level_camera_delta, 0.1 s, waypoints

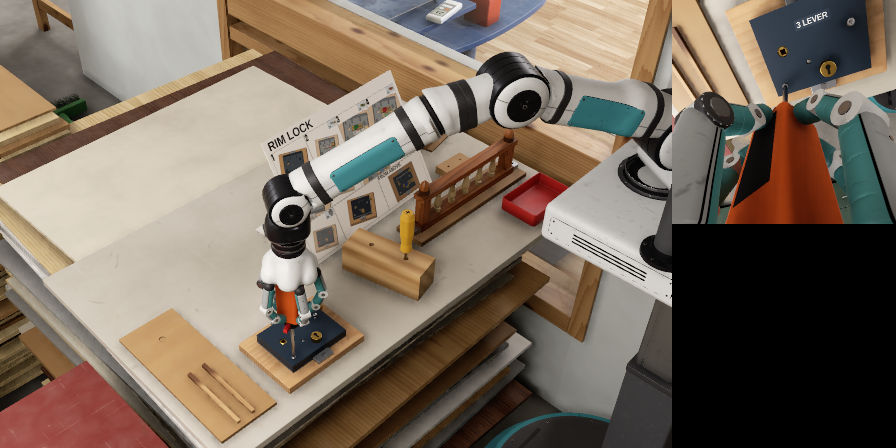R -84 1131 1105, 0 100 -1, 86 0 -51, 39, tips 0 -28 146, 27 -11 146, 17 21 145, -9 26 144, -24 -5 145. Base. Camera 1303, 0 64 77, 100 0 0

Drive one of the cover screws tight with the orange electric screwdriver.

R502504500499503499485t501526486i469521478m475477479r504465482l530497483 B500500500
